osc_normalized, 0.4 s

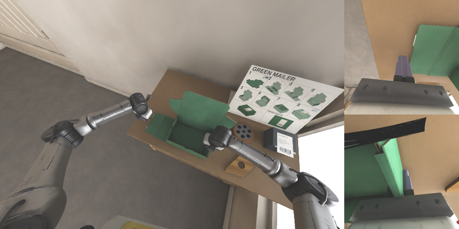R 406 -165 26, 0 1 -100, -21 -98 -1, 9. L 493 236 43, 0 0 -100, -30 -96 0, 0. Base. Head 12 63. Camera 223 13 690, 45 9 -89, 20 -98 0

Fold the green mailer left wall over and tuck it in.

[0.000, 0.000, 0.000, 0.000, 0.000, 0.000, 0.86, -0.016, -0.010, -0.004, 0.000, 0.000, 0.000, 1.00, 0.000, 0.000, 0.000, 0.000, 0.000]
